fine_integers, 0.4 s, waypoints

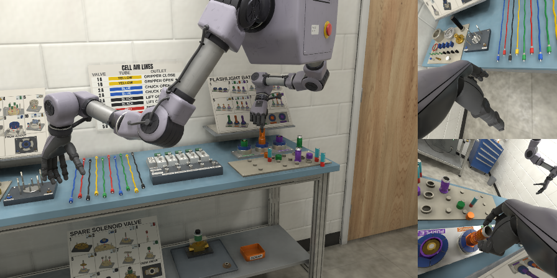R 350 -467 983, 1 1 -100, -30 95 0, 21, tips 15 21 124, 23 71 125, 5 43 74, -11 40 66, -27 38 60. L 492 451 1022, -37 -5 -93, -93 -7 37, 96, tips 15 12 123, 26 -105 124, 5 -106 125, -16 -106 122, -40 -102 103. Base. Camera -441 945 1402, 60 -75 -28, -79 -61 -3
35024,-46714,98311,-4701,30928,80,2069,1499,2141,12414,2261,7075,12518,500,4346,7410,-1131,4015,6619,-2703,3755,5960,49200,45134,102168,20841,-19183,-3505,9600,1502,1198,12309,2592,-10543,12443,500,-10620,12530,-1612,-10634,12168,-3972,-10203,10318,0,0,0

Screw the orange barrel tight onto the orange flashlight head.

34960,-46614,98392,-6563,30721,118,2074,1512,2092,12413,2205,7081,12515,500,4353,7384,-1133,4014,6628,-2704,3754,5968,49164,45099,102142,20829,-19173,-3488,9600,1501,1198,12309,2592,-10543,12443,500,-10620,12530,-1612,-10634,12168,-3972,-10203,10318,-5,11,1
